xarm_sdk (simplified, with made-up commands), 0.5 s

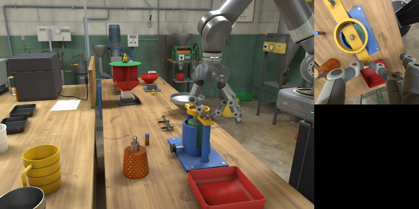R 524 -32 201, 0 0 -100, -78 62 0, 10, tips 0 -18 176, 30 99 174, 0 15 178, -30 98 175. Camera 982 648 486, -35 -89 -30, -93 37 0
arm.set_servo_cartesian([524.0, -31.9, 201.3, -179.9, 0.3, -128.3])
arm.set_gripper_position(55)
arm.move_thumb(0.0, -18.4, 175.9)
arm.move_index(30.3, 99.4, 174.0)
arm.move_middle(0.0, 14.9, 178.1)
arm.move_ring(-30.3, 98.4, 175.4)

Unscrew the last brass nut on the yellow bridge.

arm.set_servo_cartesian([524.0, -31.7, 203.2, -180.0, 0.3, -166.9])
arm.set_gripper_position(116)
arm.move_thumb(0.0, -23.0, 175.9)
arm.move_index(30.3, 117.1, 163.3)
arm.move_middle(0.0, 21.3, 178.1)
arm.move_ring(-30.3, 116.0, 164.4)
